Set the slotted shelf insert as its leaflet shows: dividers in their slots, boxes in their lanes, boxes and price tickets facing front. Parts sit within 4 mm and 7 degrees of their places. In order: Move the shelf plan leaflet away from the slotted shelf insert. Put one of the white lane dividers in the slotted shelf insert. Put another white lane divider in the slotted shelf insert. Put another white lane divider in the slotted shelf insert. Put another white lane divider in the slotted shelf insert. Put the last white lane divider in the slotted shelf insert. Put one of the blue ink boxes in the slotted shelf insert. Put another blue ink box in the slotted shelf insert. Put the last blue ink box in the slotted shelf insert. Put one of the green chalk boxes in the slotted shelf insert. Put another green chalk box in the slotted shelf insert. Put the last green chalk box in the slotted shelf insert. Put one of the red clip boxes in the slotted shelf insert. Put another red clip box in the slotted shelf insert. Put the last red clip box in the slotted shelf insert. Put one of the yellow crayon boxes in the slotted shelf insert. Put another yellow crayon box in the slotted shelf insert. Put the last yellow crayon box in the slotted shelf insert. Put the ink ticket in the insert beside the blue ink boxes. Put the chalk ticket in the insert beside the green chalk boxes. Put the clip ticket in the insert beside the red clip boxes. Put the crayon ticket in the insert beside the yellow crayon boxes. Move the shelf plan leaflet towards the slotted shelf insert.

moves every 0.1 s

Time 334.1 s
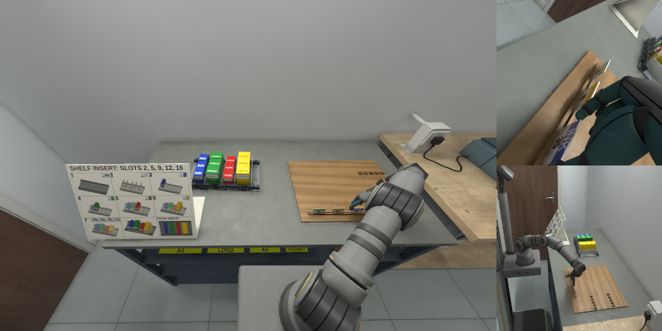C546 R617659340500600495400500498034t513507605i513570606m505536562e585588300 E500546

Rt500504500i500496500
Rt500503500i500495500
Rt500499500i500499500
Rt500503500i500496500
Rt500505500m501500497
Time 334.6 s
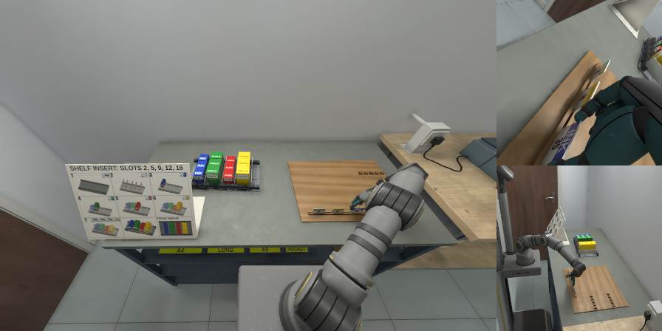C546 R617659340500600495400500498032t513508605i513568606m505536562e585588300 E500546

Rt500506500i500495500
Rt500506499
Ri500495499m500500497
Rt500506499i500494499
Rt500506500i500494499
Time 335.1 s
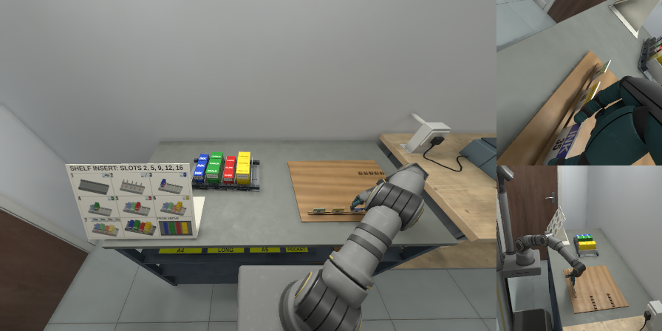C546 R617659340500600495400500498028t513511604i513566605m505537557e585588300 E500546

Rt500506500i500494500m500501498
hold
Rt500502500i499500500m500500501
Rt499496500i500506500m500499504
Rt498492500i499510500m500500505
Rt498491500i499510500m500500505
